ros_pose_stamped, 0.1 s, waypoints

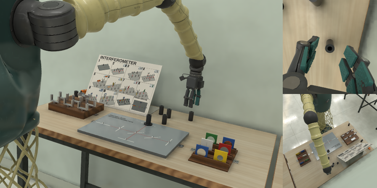R 870 -583 91, 0 0 -100, 92 -40 0, 55. Base. Camera -799 -733 590, 93 24 -28, 27 -96 9
pose: {position: {x: 0.8704, y: -0.5831, z: 0.0912}, orientation: {x: 0.837, y: 0.547, z: -0.001, w: 0.000}}
gripper: {position: 0.0554}
base: {forward: 0.0000, left: 0.0000, turn_left: 0.000}

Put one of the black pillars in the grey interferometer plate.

pose: {position: {x: 0.8706, y: -0.5840, z: 0.0878}, orientation: {x: 0.837, y: 0.547, z: -0.001, w: 0.000}}
gripper: {position: 0.0549}
base: {forward: -0.0001, left: 0.0000, turn_left: 0.000}
